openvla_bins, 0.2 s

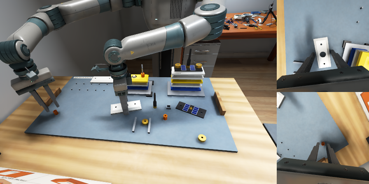R -387 64 637, 10 76 64, -79 45 -42, 31. L -59 61 649, 9 76 65, -13 -63 76, 73. Base. Camera 1344, -9 -76 -64

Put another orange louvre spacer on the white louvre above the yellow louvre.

128 128 128 128 128 128 62 128 128 128 128 128 128 145 128 128 128
